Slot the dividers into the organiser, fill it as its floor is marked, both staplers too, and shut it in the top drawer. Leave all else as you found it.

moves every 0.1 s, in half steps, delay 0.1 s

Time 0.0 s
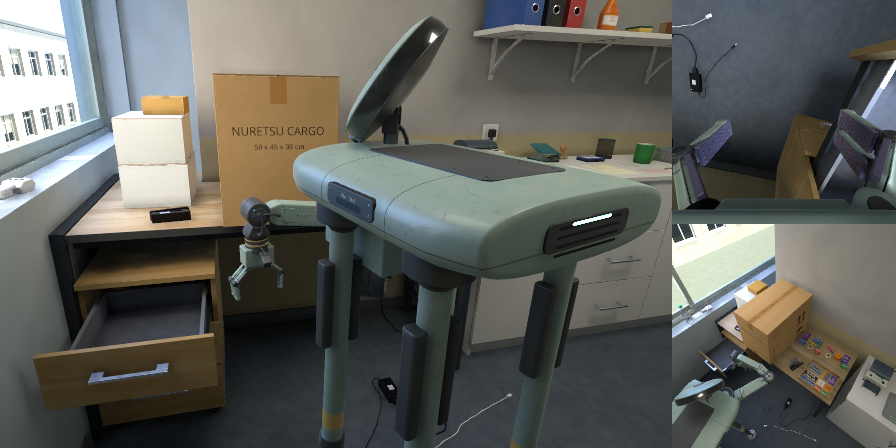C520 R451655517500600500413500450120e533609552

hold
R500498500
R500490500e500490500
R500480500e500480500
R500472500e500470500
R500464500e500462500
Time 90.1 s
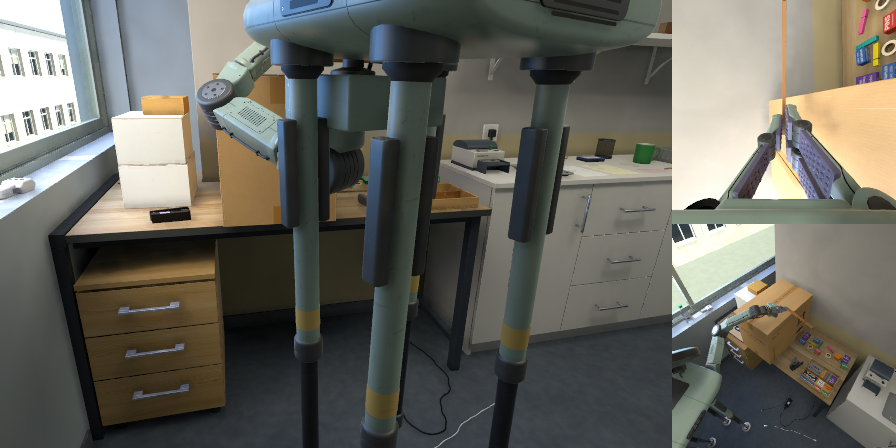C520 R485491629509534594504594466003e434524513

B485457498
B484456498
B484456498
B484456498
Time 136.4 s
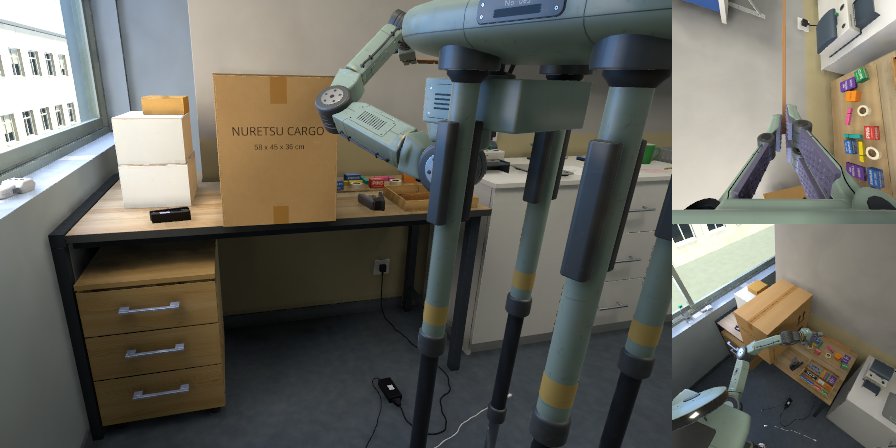C520 R567490636526533591509593464003e504526527

hold
B501497500
B503493500
B504487500
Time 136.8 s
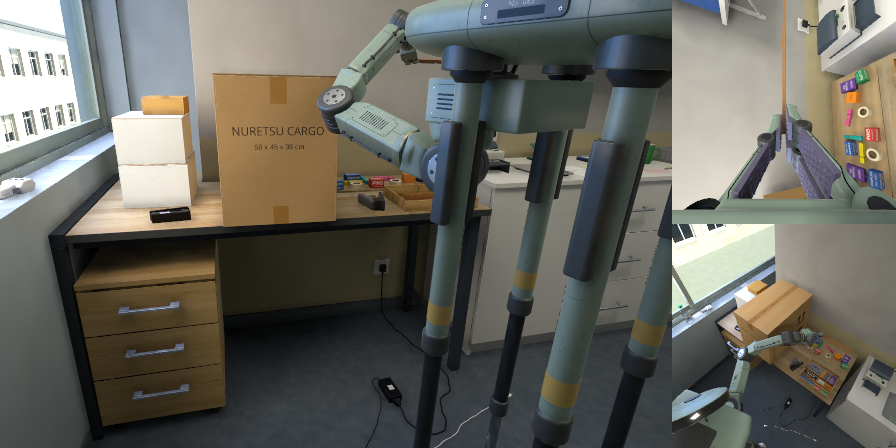C520 R568490637526532591509593464003e506526528

B506482499
B508478499
B510474499
B511470499
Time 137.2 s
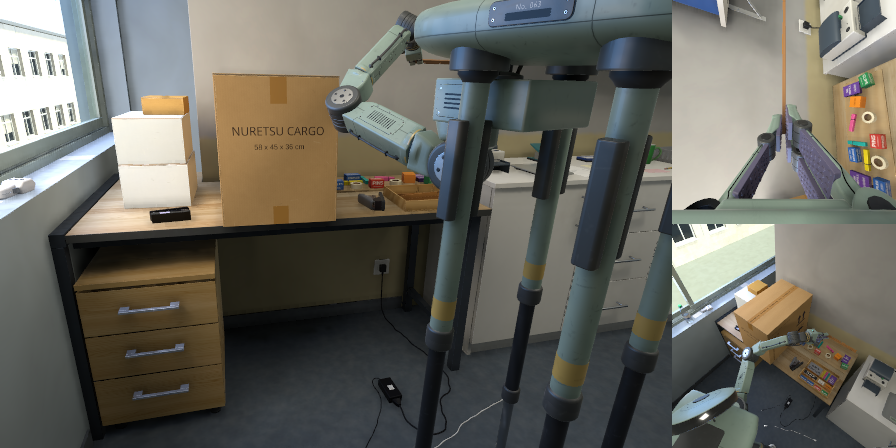C520 R574490644527533591509593464003e511526534

B512467499
B513465499
B514462499
B514460499
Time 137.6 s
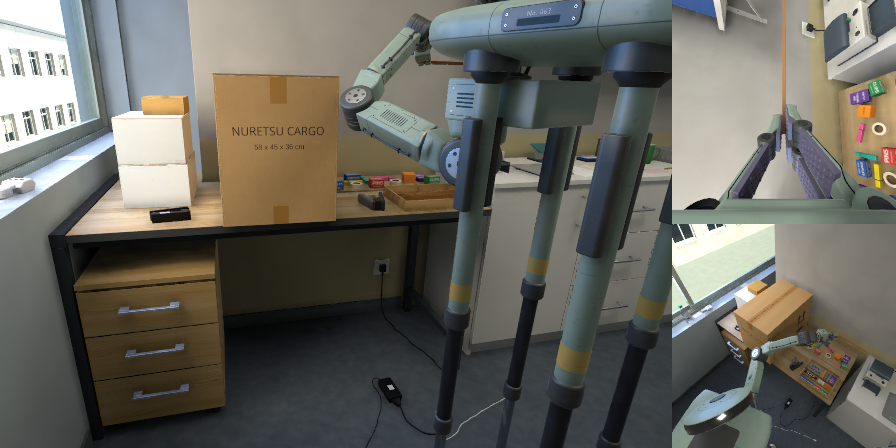C520 R584490657527533591509593464003e520526546

B515457499
B516457499
B516457498
B515457498
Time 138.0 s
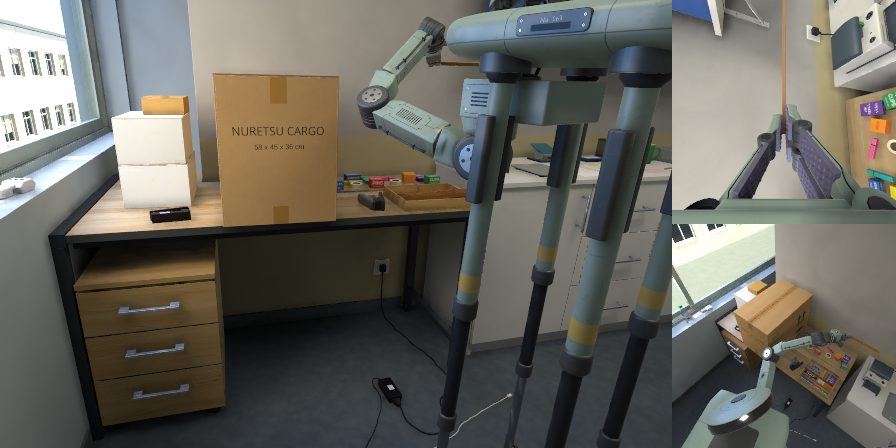C520 R597490673527533590509593464003e532526562

B515458499
B515461499
B514461499
B513464499
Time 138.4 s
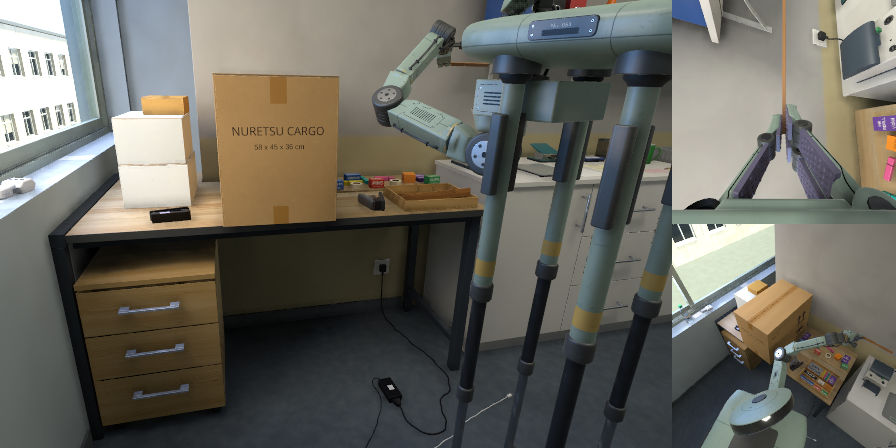C520 R610490688528533590508593464003e545526578

B512466499
B511471499
B509475499
B508479499
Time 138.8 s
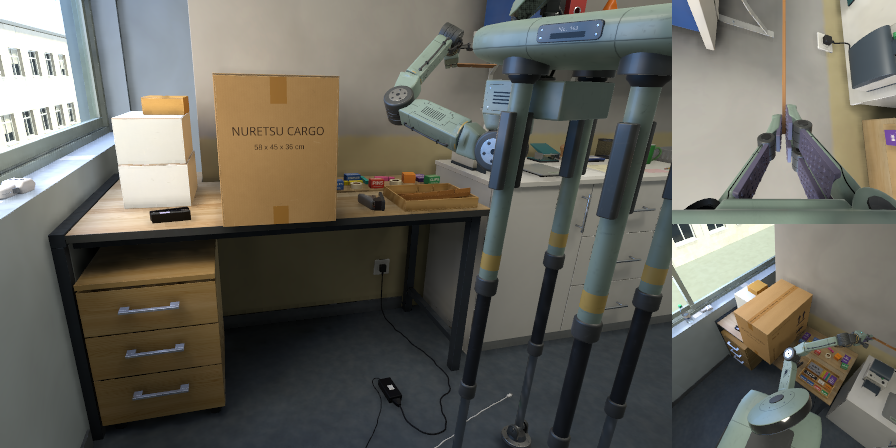C520 R620490700528533590508593464003e555526590

B506483500
B504488500
B503493500
hold
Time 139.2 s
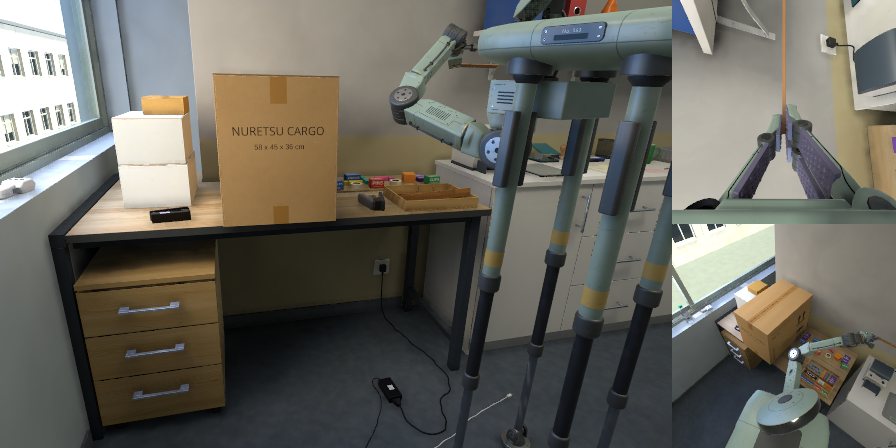C520 R624490706528533590508593464003e560526597

hold
hold
hold
hold
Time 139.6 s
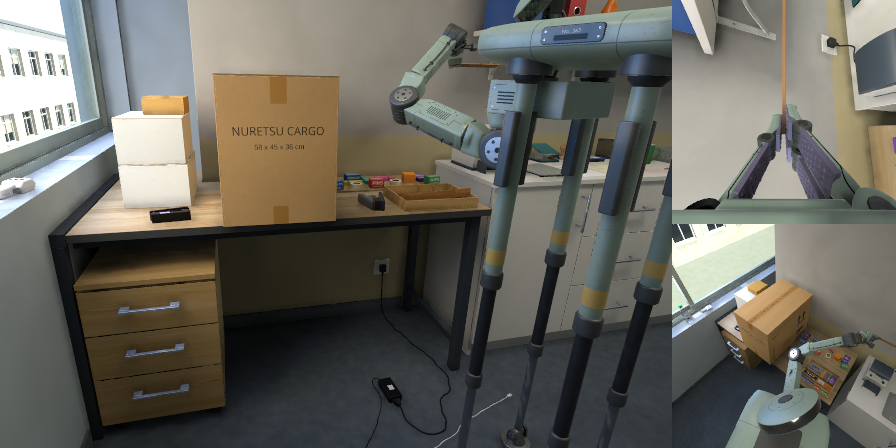C520 R624490706528533590508593464003e560526598

hold
R497504497
R484520490493500499500
R467542482484500496500
R448568473476500493500
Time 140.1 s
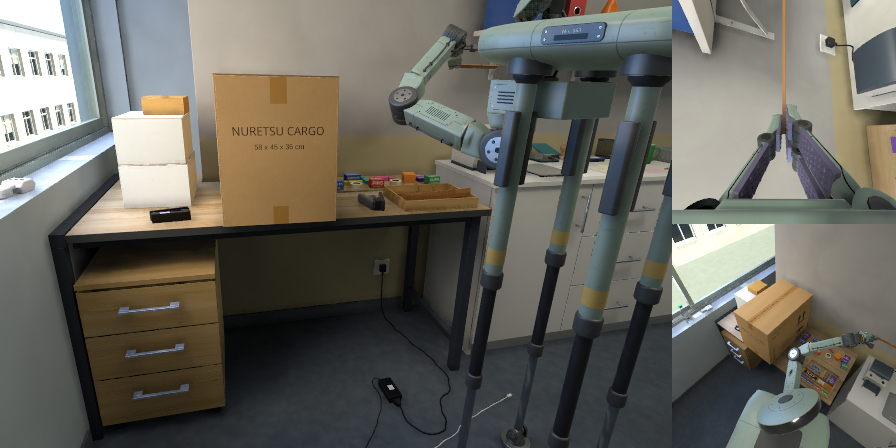C520 R623492705528534590509592462003e559527597

R436586465470500493500e460536469
R431596459466500491500e458534460
R428596459465498493500
R428596459465498493500
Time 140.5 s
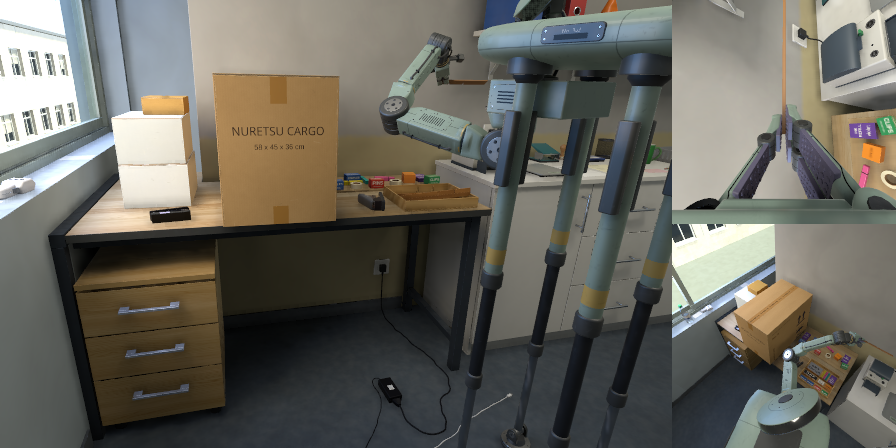C520 R610509697530550581514582445003e551535590

R428596459465500493500
R426600458463500491500e472538463
R429596458466498491500
R428598456466498491500
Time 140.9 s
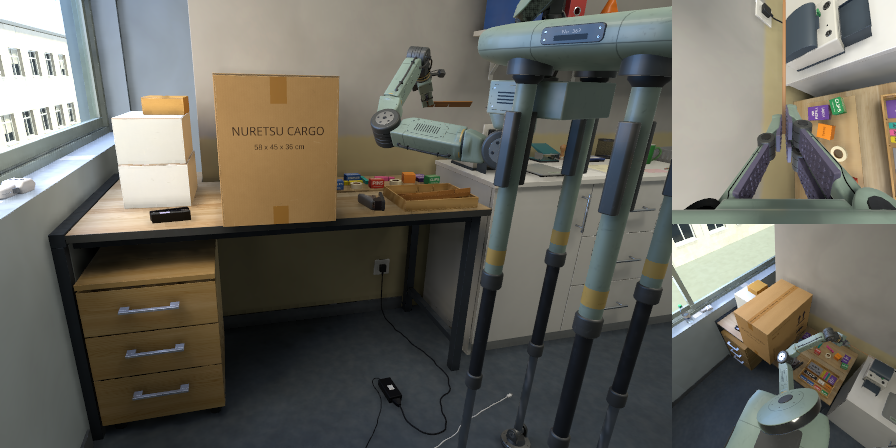C520 R594530688533567566518564426003e544544583

R431598459465500493500
R438596463465500493500
R446596466467498493500e490526479
R453596470472498494500
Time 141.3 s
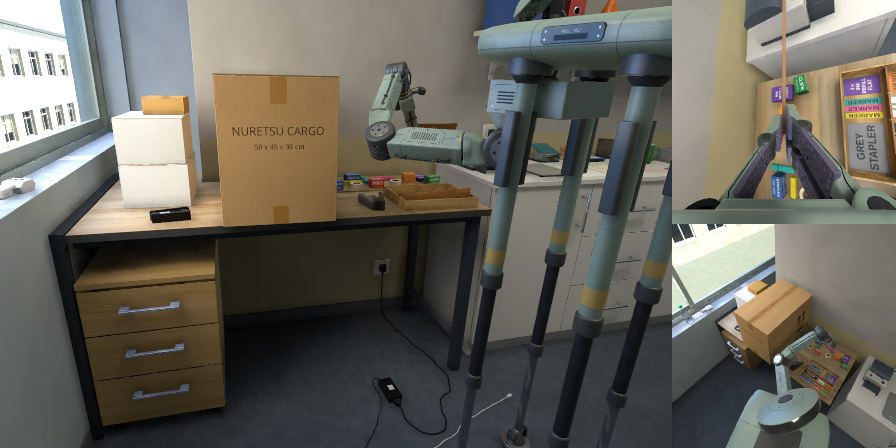C520 R579551679537580548522542412003e540553577

R459594473472500494500
R466594477472500494500
R470594479475500494500
R472598477475500494500e503528497
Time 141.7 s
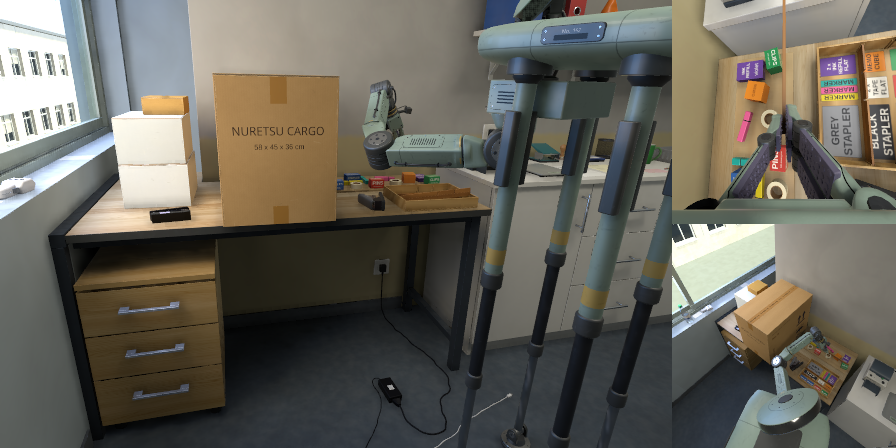C520 R570572673541586530525521405003e540560574

R473592479475500494500
R477570483480500497500
R486548489487500499500
R492524494
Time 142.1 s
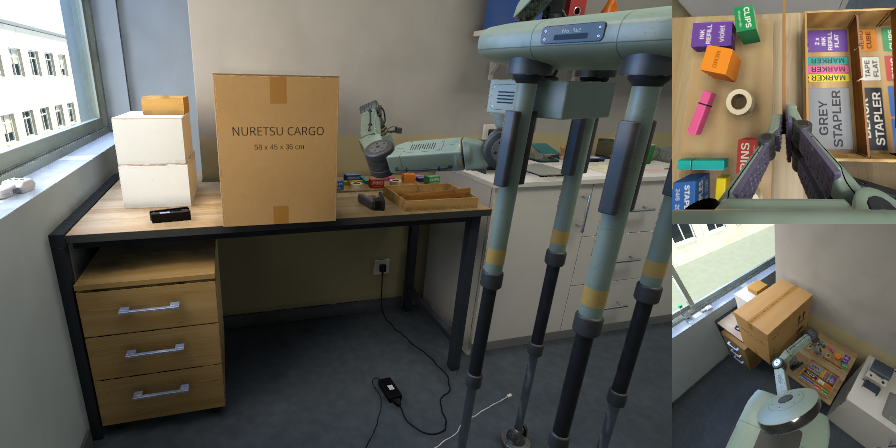C520 R565591669545588515525503403003e541566574

R497508500497500500500
R500500500
hold
hold
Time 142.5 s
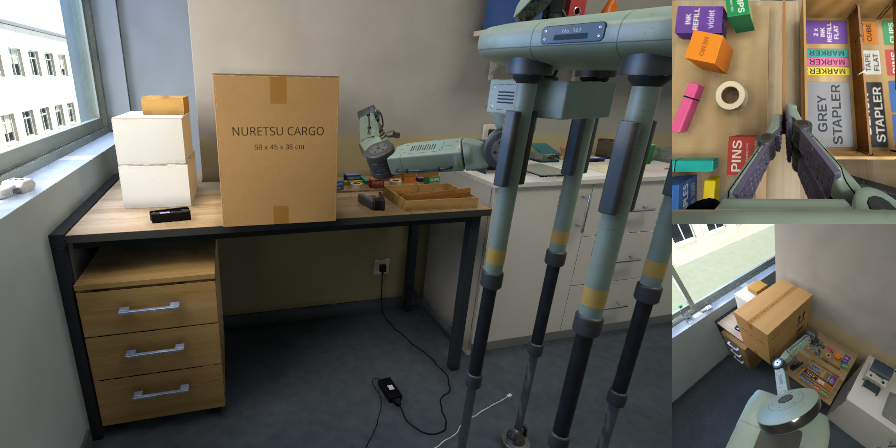C520 R564595668546588511525500403003e541567575

hold
R500522500
R499542499
R500548500
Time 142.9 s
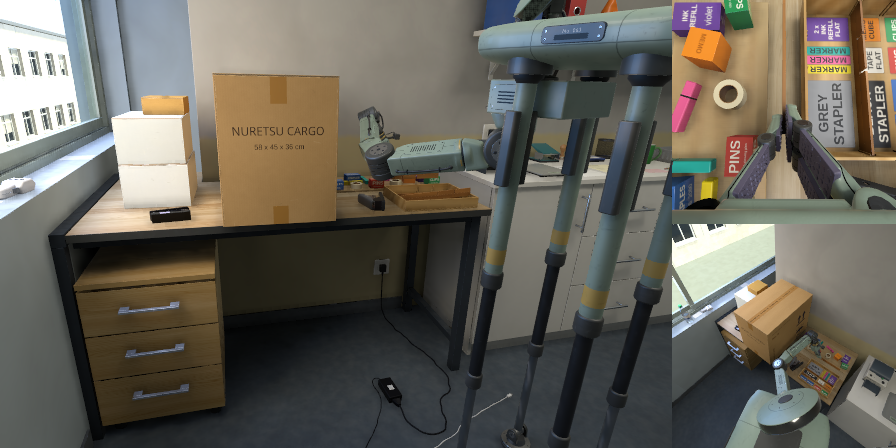C520 R564598668545588512525500403003e541568574

R499538501
R500530500e500510494
R500524500
R500522500
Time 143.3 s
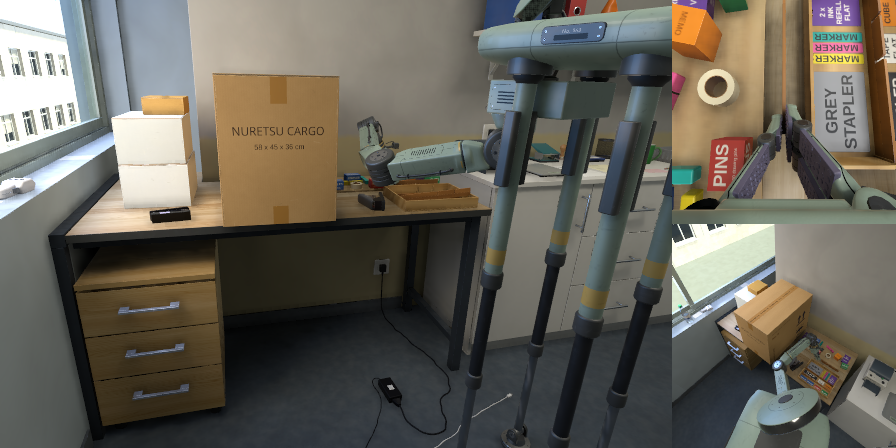C520 R563606668546588512525500403003e542572573

R500522500
R500518500
R500512500500500500514
hold
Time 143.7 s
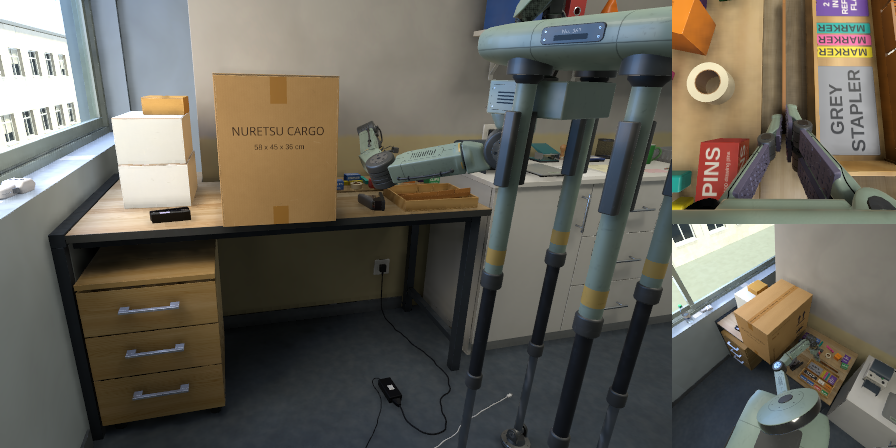C520 R563610668546588512525500403003e542575573

hold
hold
hold
hold
R500472500
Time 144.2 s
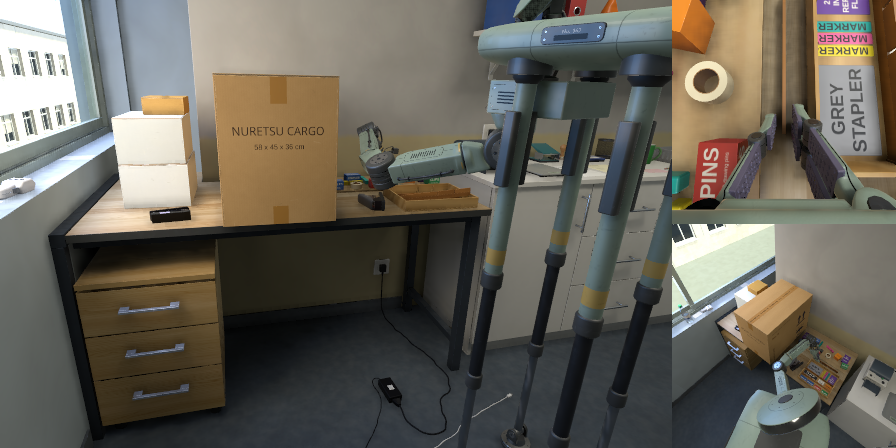C520 R563610668546588512525500403020e542575573

R503448500501502501500
R510450501506520511500
R516466504507540521500e503458525
R520476506508552528500e506456528
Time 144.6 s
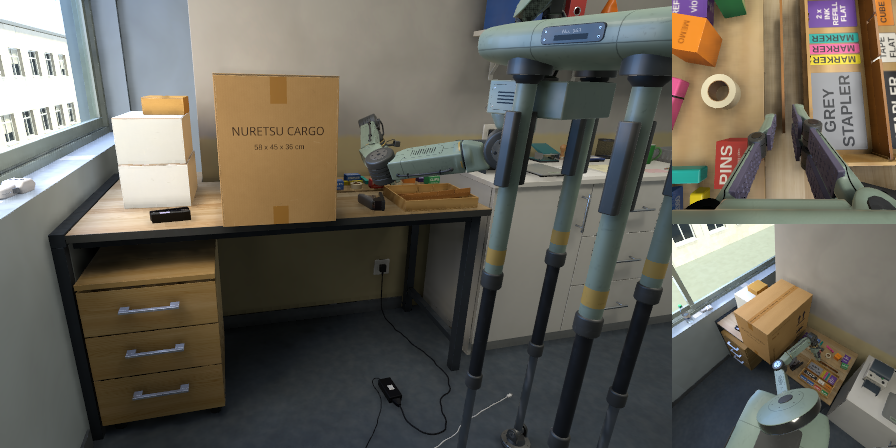C520 R564602668543590511519503402020e542571574

R523478506513558533500e506456528
R524482504513560533500
R523486506511560531500
R520492506508562523500
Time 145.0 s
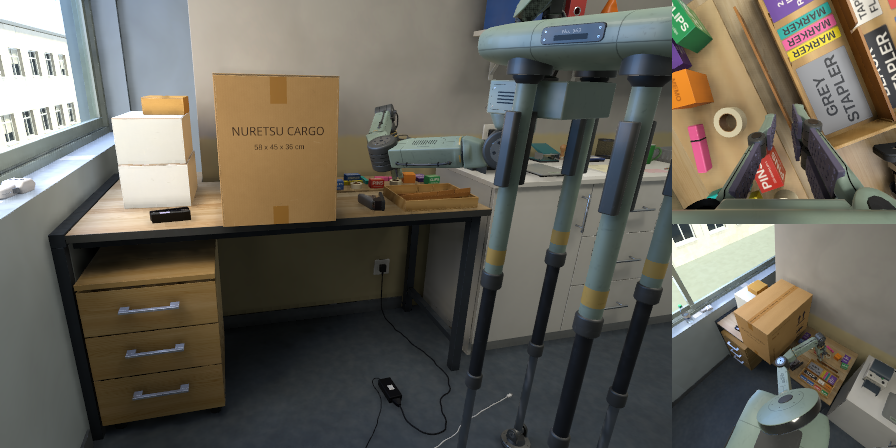C520 R569597669524597504475510404020e543562580

R516494504507568516500
R511496503504568510500e508480517
R511496503503568508500e507480513
R513498504504568507500e507484513
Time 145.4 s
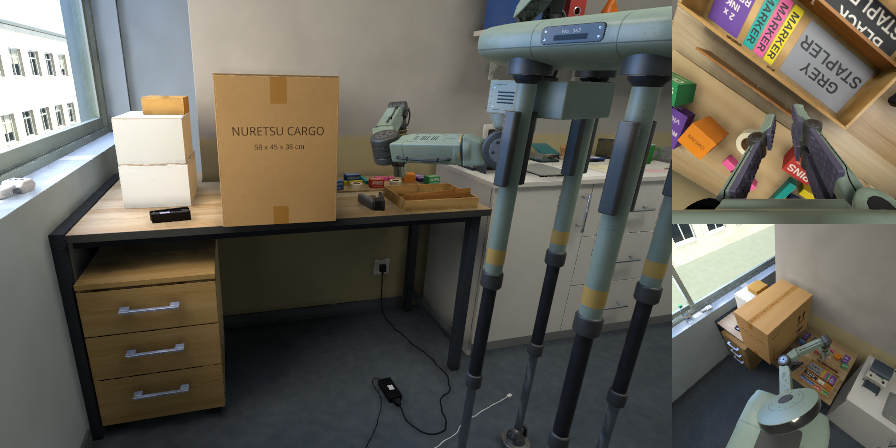C520 R573596670512599501431509428020e545557584

R513500504504570507500e504468510
R511500503503568508500e503466506
R510498501503568508500e504478507
R511500503504568507500e504490507
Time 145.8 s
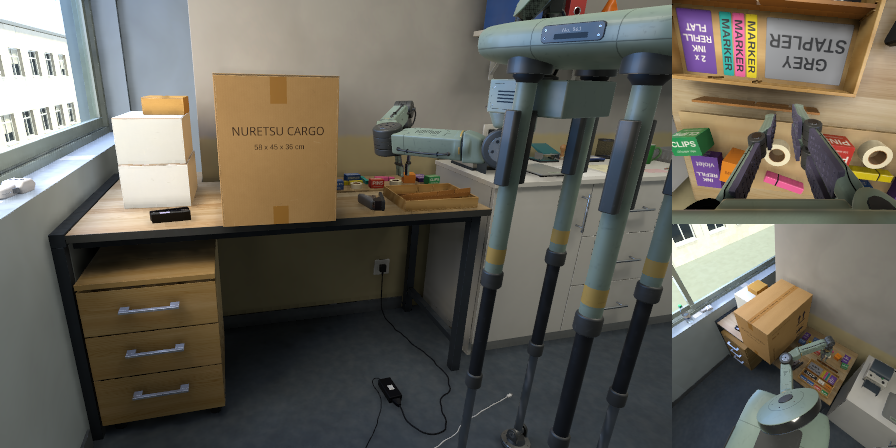C520 R575596671506600499404505473020e546551586

R513500504504570507500e504490507
R511500503503570506500
R508500503500570503500
R507500501500570500500
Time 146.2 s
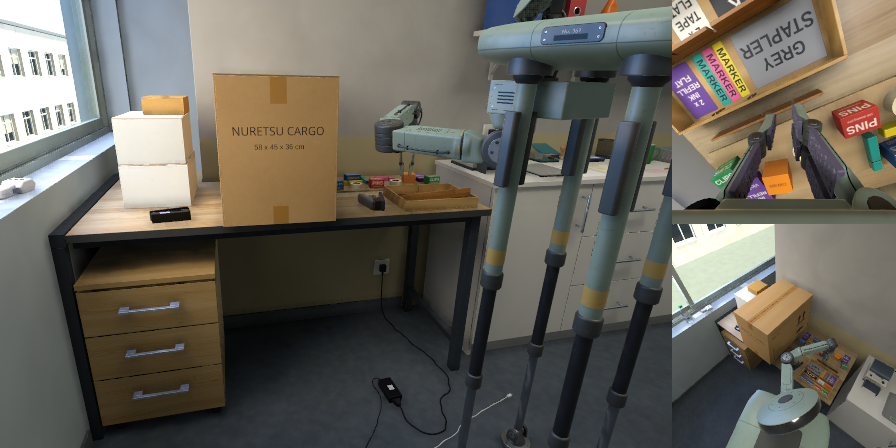C520 R578596672500600500403500524020e547550588

R507500501500570500500
R507500501500570500500e501494504
R508500503500568500500
R507500501500568500500
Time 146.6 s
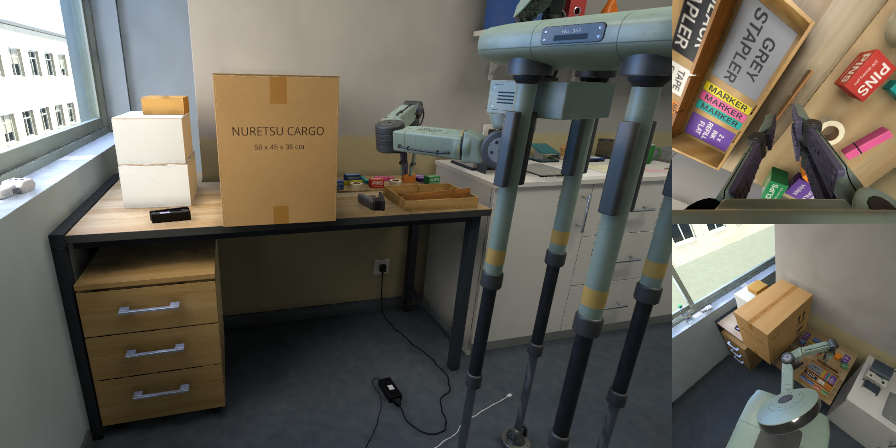C520 R579596672500600500429500570020e548550589

R507500501500562500500
R507500501500550500500e501496504
R504500501500534500500
R501500501500518500500
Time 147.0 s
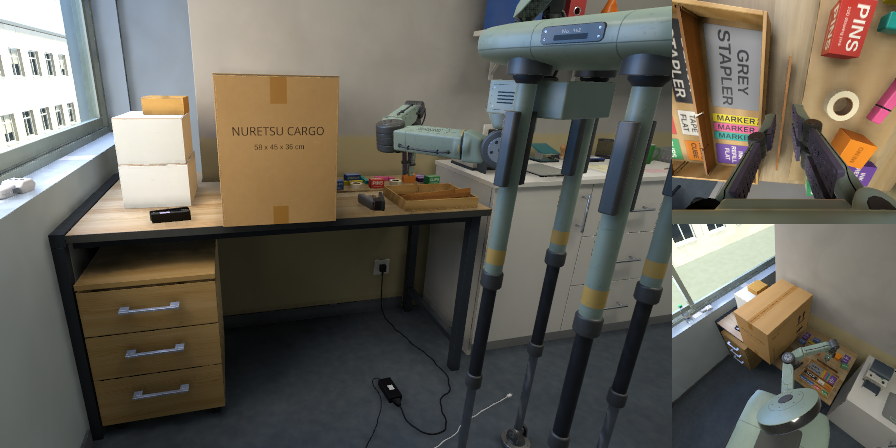C520 R581596672500600500467500594020e549549589

R500500500
hold
hold
R500522500
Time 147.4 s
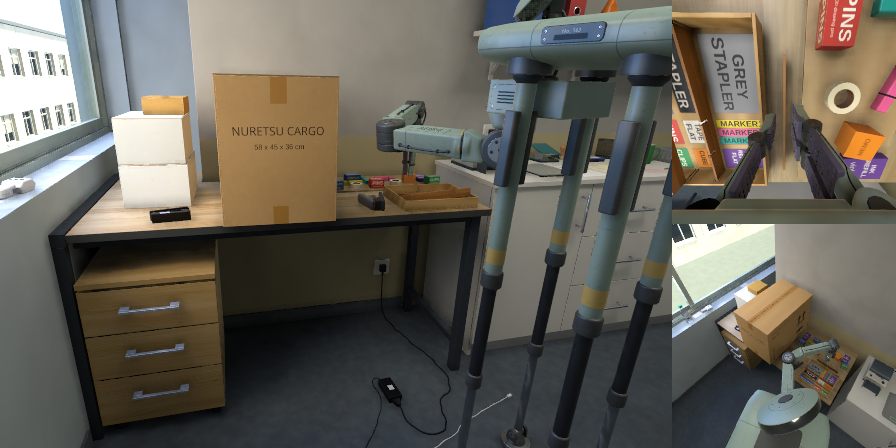C520 R581596672500600500475500597020e549549589

R500546500501500499500
R500554500
R499548501e497520494
R500544500
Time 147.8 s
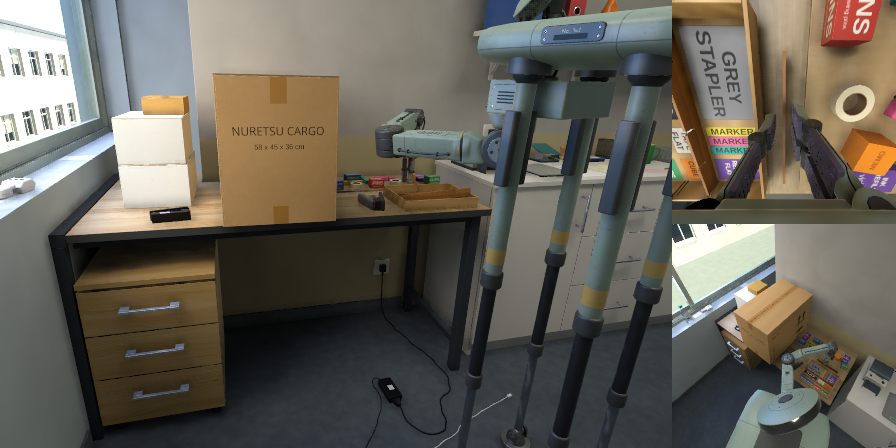C520 R581605672500600500475500597020e548554589

R500538500500500500480
R500522500
hold
R500500500
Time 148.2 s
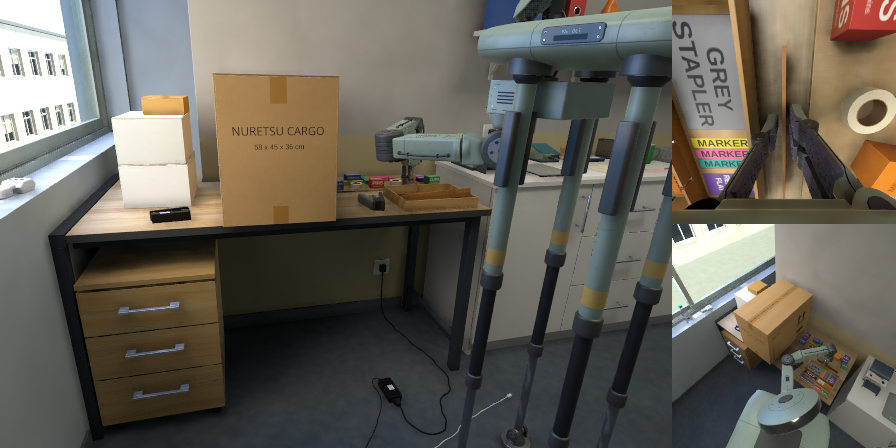C520 R581611672500600500475500597010e548557588

hold
hold
hold
hold
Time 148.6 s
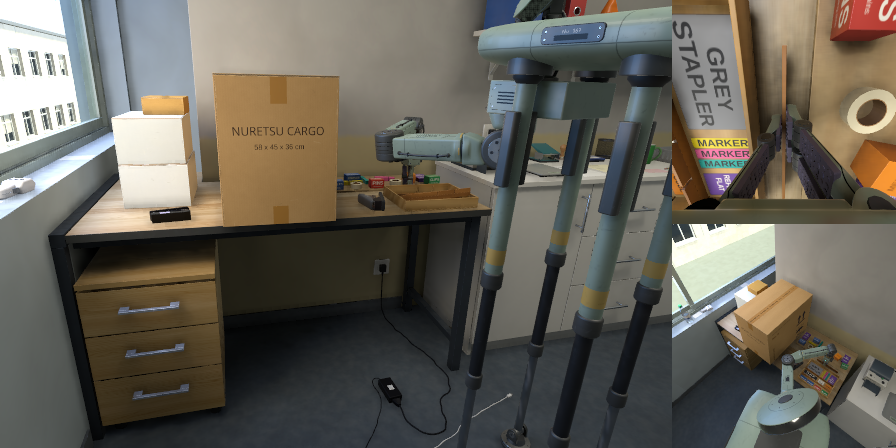C520 R581611672500600500475500597003e548557588

R500496500
R500472500
R501446499
R503436492500496500500e497464500
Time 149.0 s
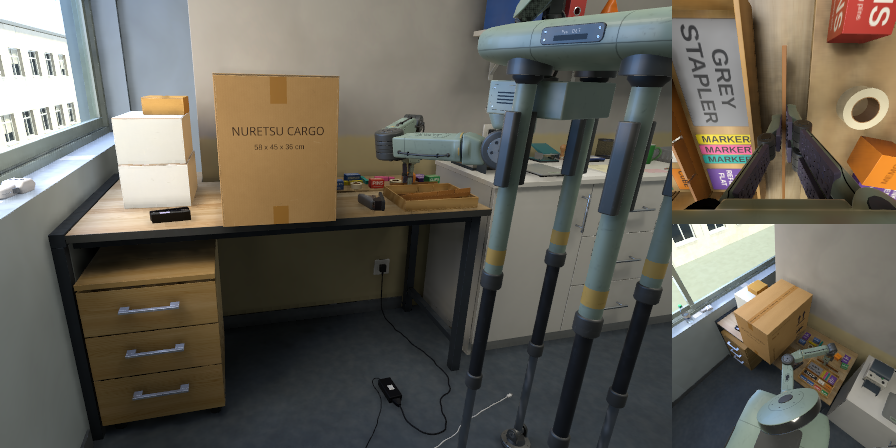C520 R581607672501600500475500597003e548556588

R507440482499486501500
R513458470499462501500
R518478459499440499500
R521488451499430499500e480494472
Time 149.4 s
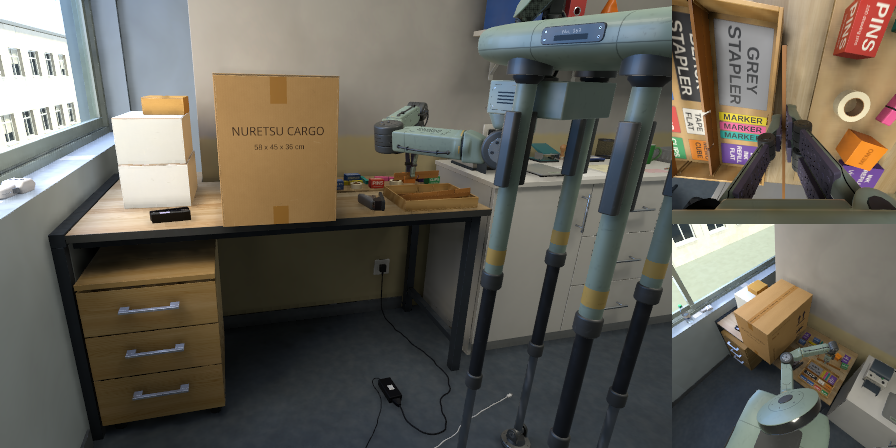C520 R583596667500600500456500590003e547550587

R521494445497428500500
R524496442497428500500
R524496442497428500500
R524496445497428500500e484460470
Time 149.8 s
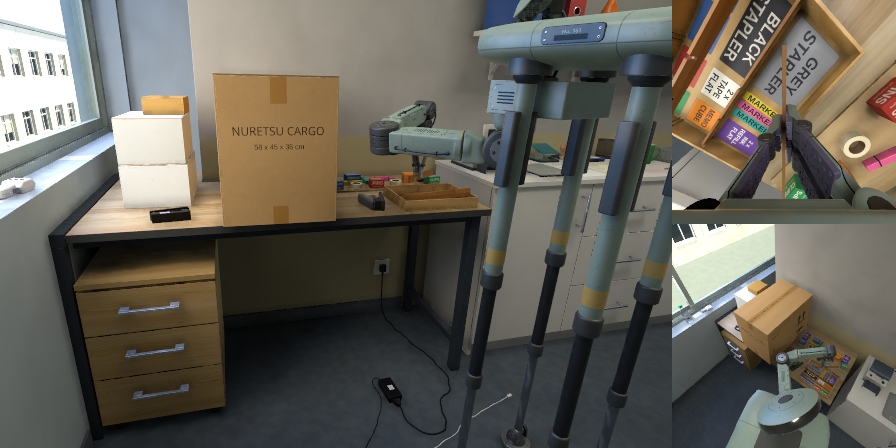C520 R588595655500600500416500555003e543550581

R526496443497426500500e484454470
R523496443497426500500e486480472
R521502448499430499500e487498473
R521508451499440499500e489498475
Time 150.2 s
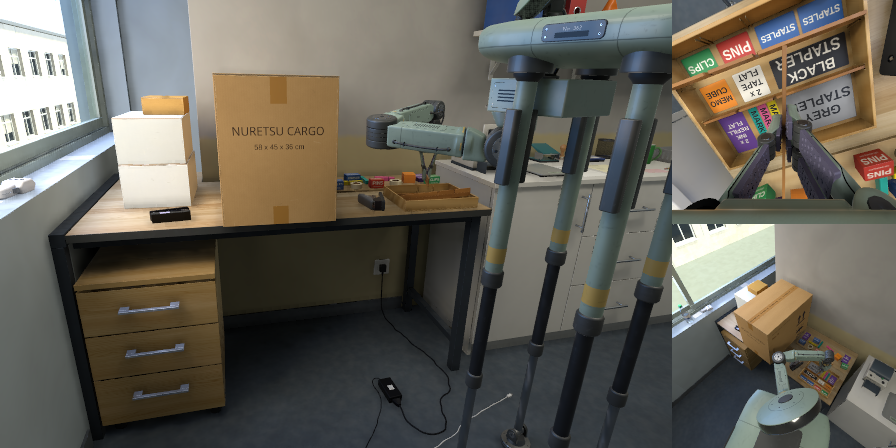C520 R593594643500600498400500503003e539545574

R520512455499456499500
R518520459497476500500
R516528465497492500500
R510520479500498500500
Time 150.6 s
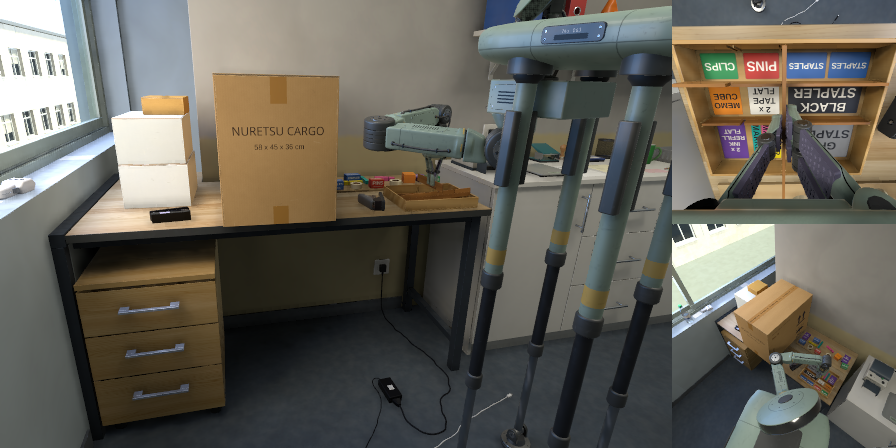C520 R598597634500600498403500476003e537545569

hold
hold
hold
R499506501
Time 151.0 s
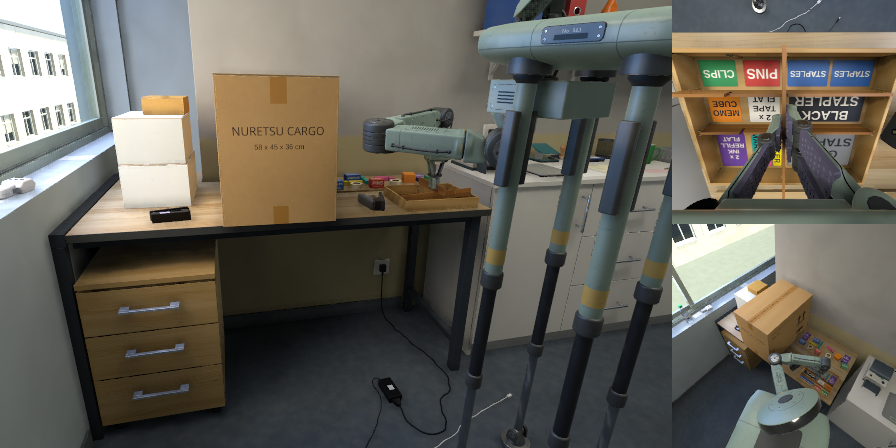C520 R598599632500600498403500475003e536547568

R499512501
R499510501
hold
R500502503
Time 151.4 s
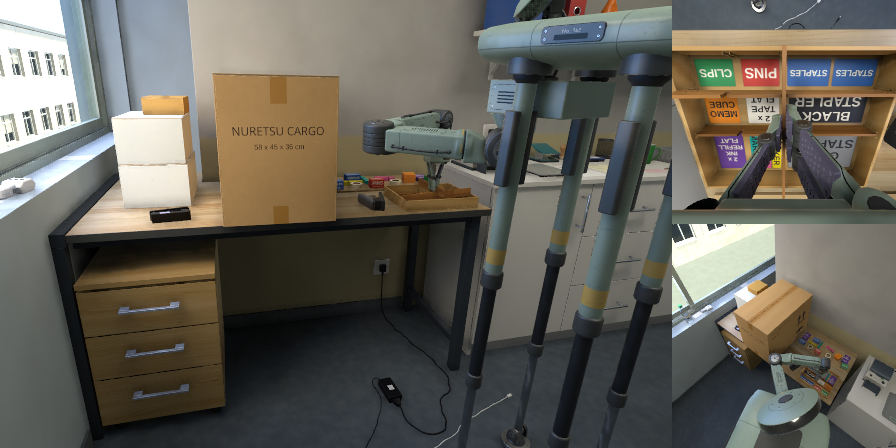C520 R598601632500600498403500475003e536548568

R499502504
hold
R500502503
R501504501501500501500
R500508500504500501500
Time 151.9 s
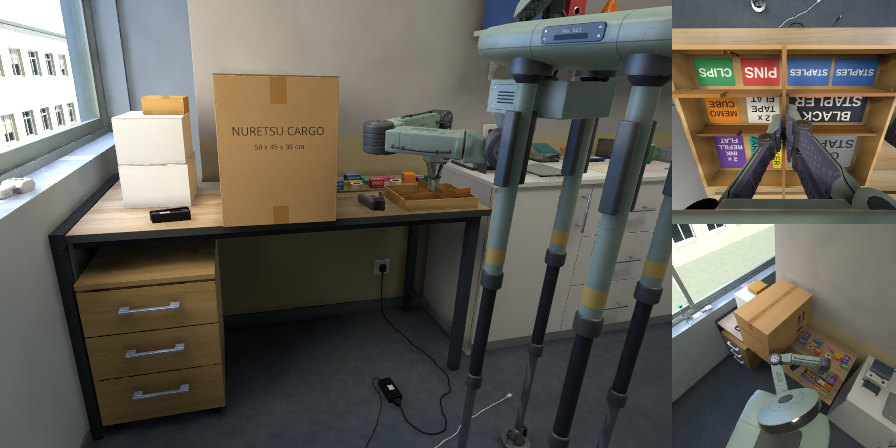C520 R598601633500600498403500476003e536548568

hold
hold
hold
R500510503501500501500
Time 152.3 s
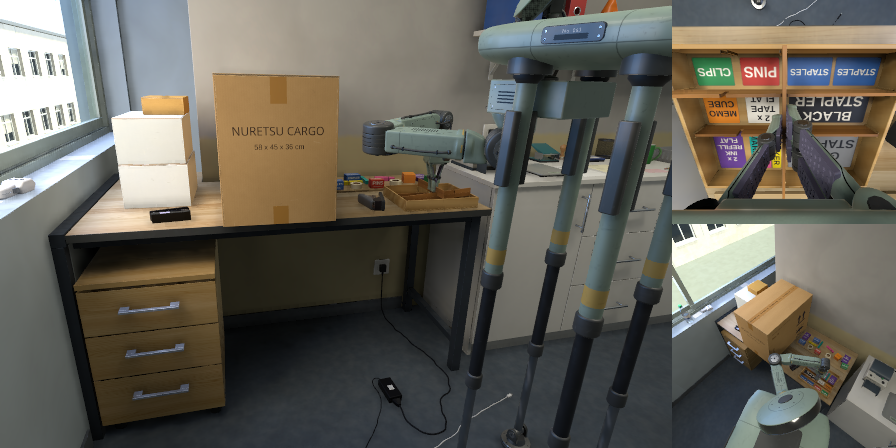C520 R598602632500600499403500475003e536548567

R500516503
R500518503
R501516501501500501500
R500520500
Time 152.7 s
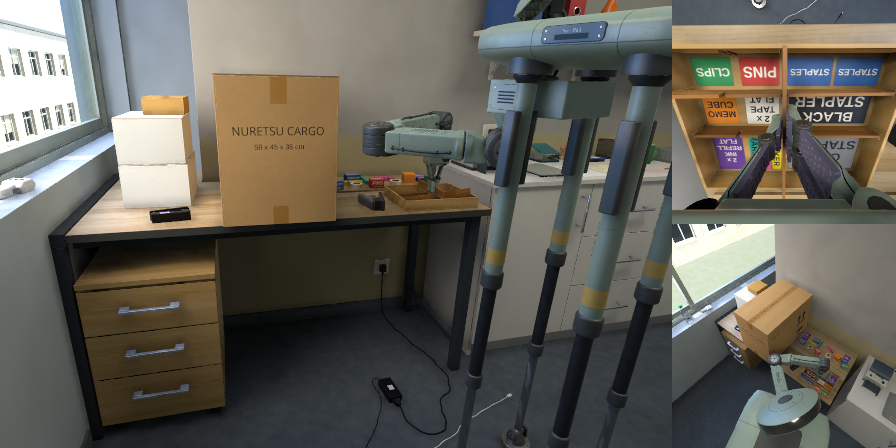C520 R598602633501600500403501476003e536549567

R500522500
hold
hold
R501516501
hold
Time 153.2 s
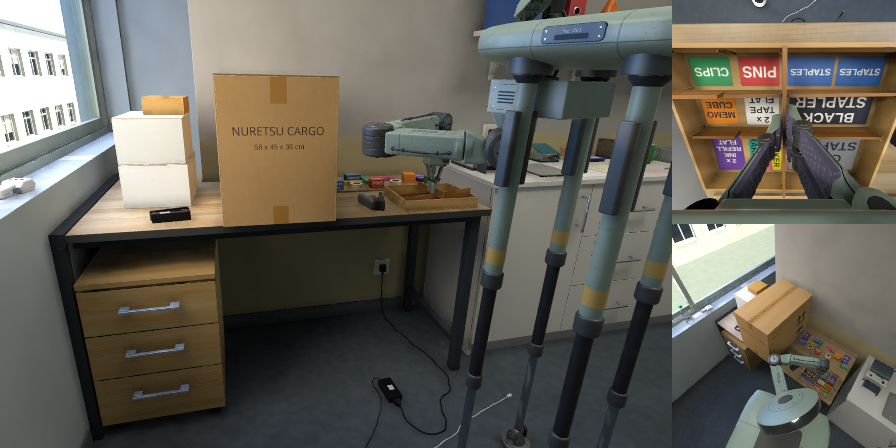C520 R598603633501600500403501476003e536550567

R501514501
R501506501
R500498500
R500496500e500488503
hold
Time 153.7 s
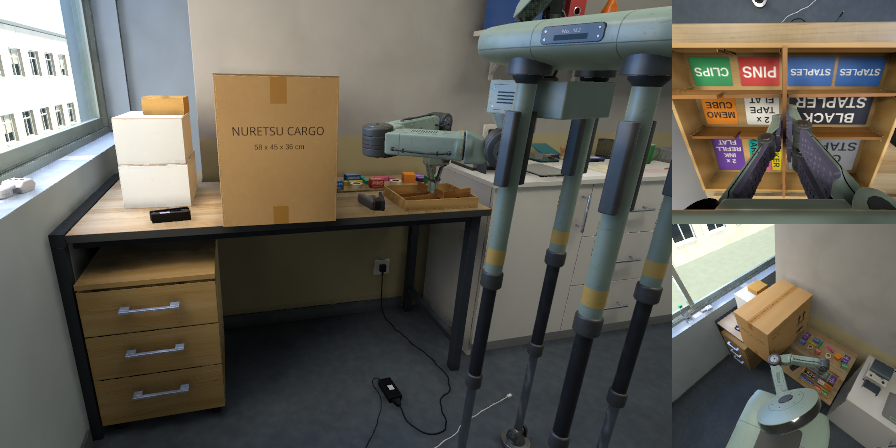C520 R598603633501600500403501476003e536550567

R500496500
hold
R500498500
hold
R501500501499500501500
R501498501
hold
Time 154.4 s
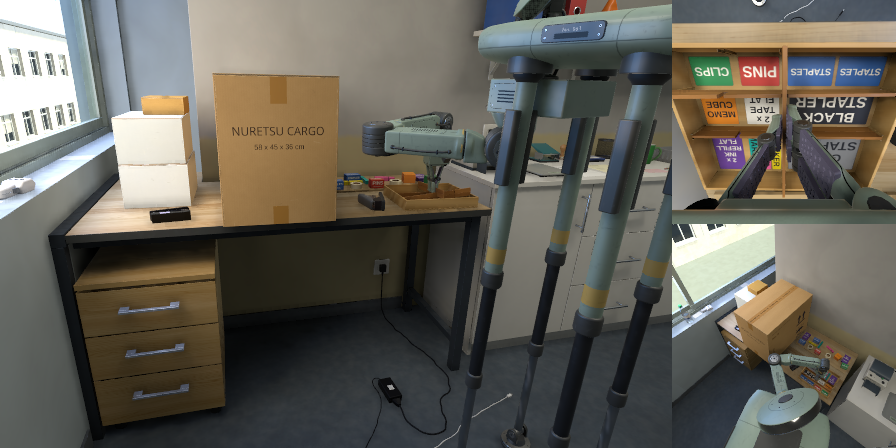C520 R598603633500600501403501476003e536549567

R500500500
R500504500
R500508500
R500508500
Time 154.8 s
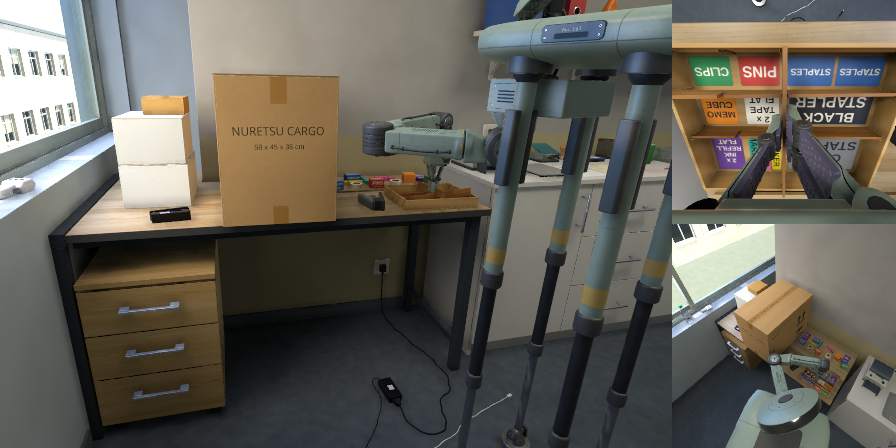C520 R598603633501600501403501476003e536549567

hold
hold
R500498500
R501490499
R501488499
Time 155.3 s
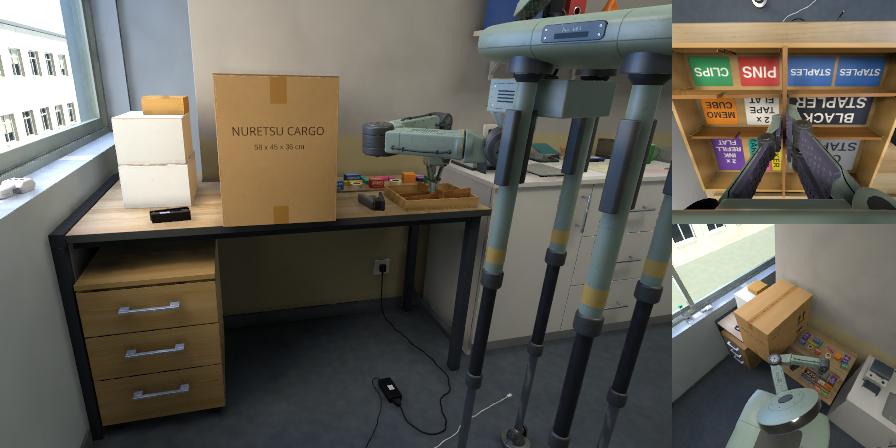C520 R598603633501600500403501476003e536549567

hold
hold
hold
R500502500
R500506500
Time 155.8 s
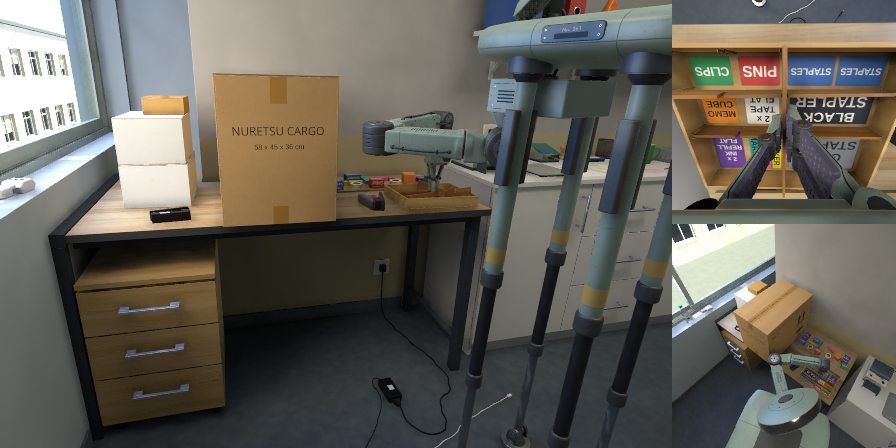C520 R598602633500600501403500476003e536549567

hold
R500500500501500501500
R500498500503500503500
R499498499503500503500
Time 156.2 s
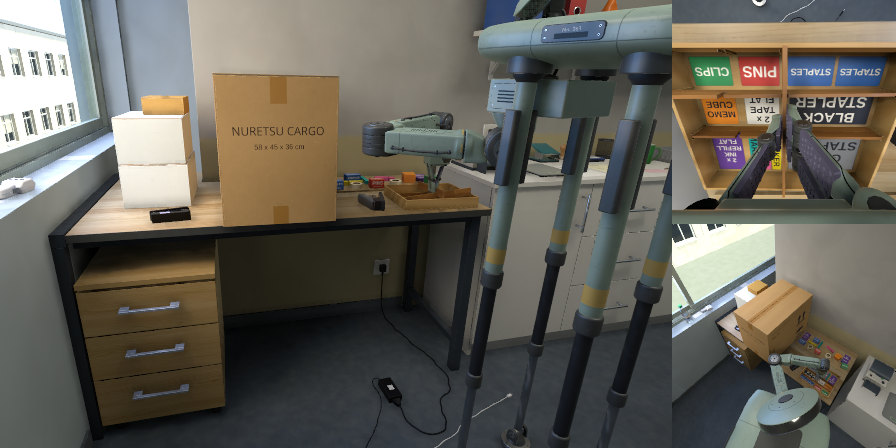C520 R598603633500600501403501476003e536549567

R499498499503500503500
R501498499503500503500
R501498499504500504500
R499498499506500503500
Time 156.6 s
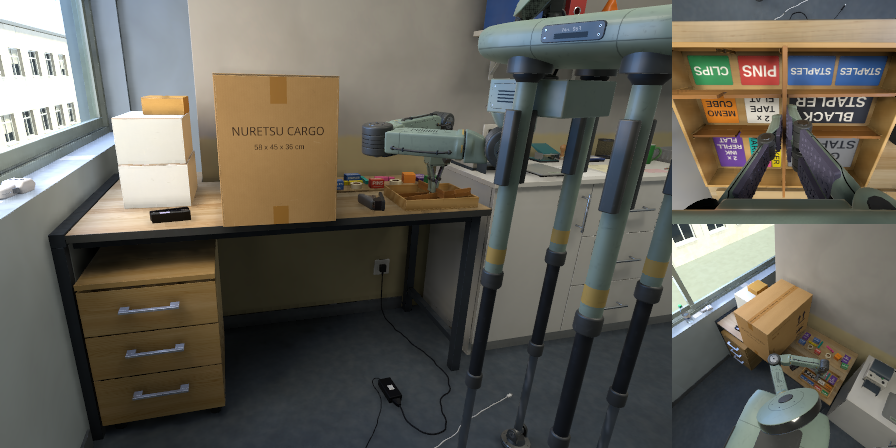C520 R598603633500600504403501476003e536549566

R499498499
R500498500503500503500
R501498499
hold
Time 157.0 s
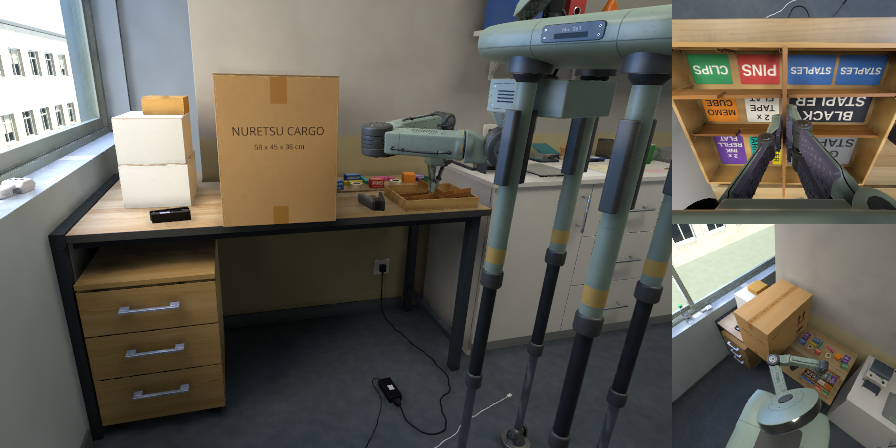C520 R598602632499600507403501476003e535549565

hold
hold
R500494500
R500490500
R500486500
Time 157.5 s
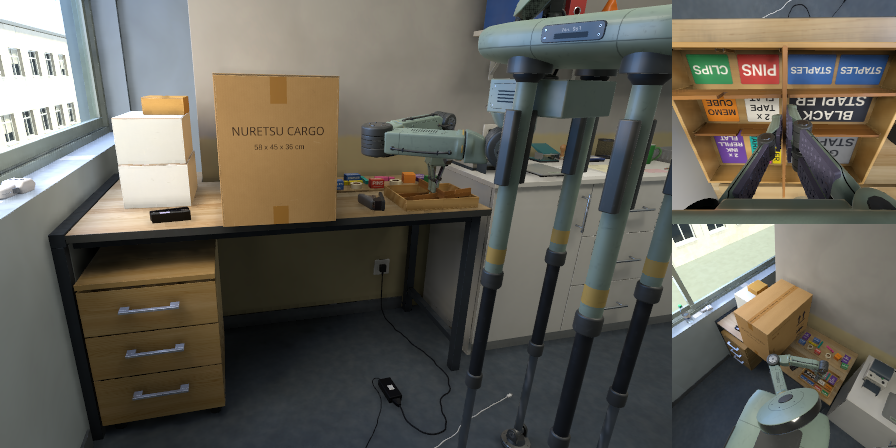C520 R599602632499600508403501476003e535549564

R500486500
hold
R500496500
hold
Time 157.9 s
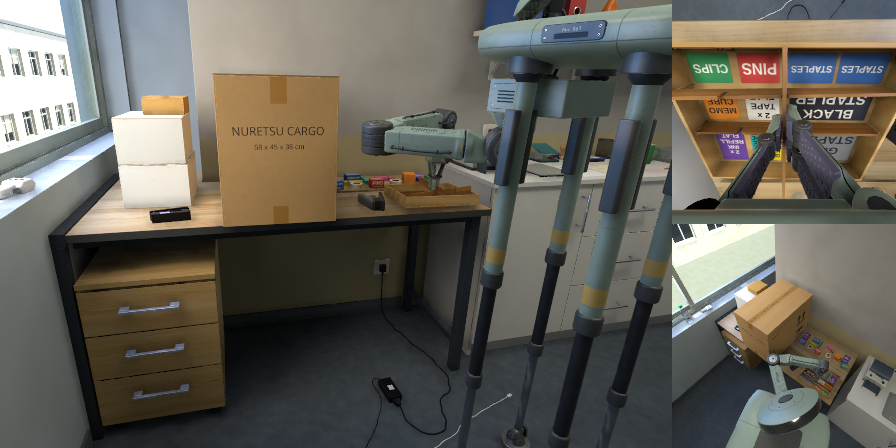C520 R599600632498600508403500476003e535548565

hold
R500504500
R500510500
R499510499e500502500
R499508499499500499500e500498497
